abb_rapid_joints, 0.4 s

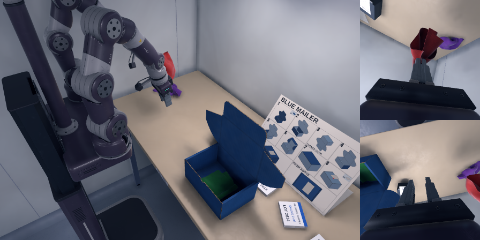R joints -24 -4 20 126 0 24 24, 348 -62 278, 22 9 -97, -1 100 9, 30. L joints -2 -9 22 131 6 -3 14, 435 177 319, 63 -2 -77, -23 95 -21, 2. Torso joints 813. Base. Camera -64 -870 951, 38 65 -66, 85 -53 -3
T_ROB_R: MoveAbsJ [-23.8,-3.9,20.0,125.9,-0.4,24.2,23.9], vmax, fine, tool0;
T_ROB_R: g_MoveTo 29.9;
T_ROB_L: MoveAbsJ [-2.1,-8.7,21.9,130.7,6.1,-3.3,13.6], vmax, fine, tool0;
T_ROB_L: g_MoveTo 2.1;
Set_torso [812.9];
Set_base [0.0,0.0,0.0];

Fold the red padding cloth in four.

T_ROB_R: MoveAbsJ [-23.3,-3.8,21.1,126.8,-0.1,22.2,8.8], vmax, fine, tool0;
T_ROB_L: MoveAbsJ [-2.4,-4.0,13.3,122.6,-2.9,20.6,23.4], vmax, fine, tool0;
T_ROB_L: g_MoveTo 0.0;
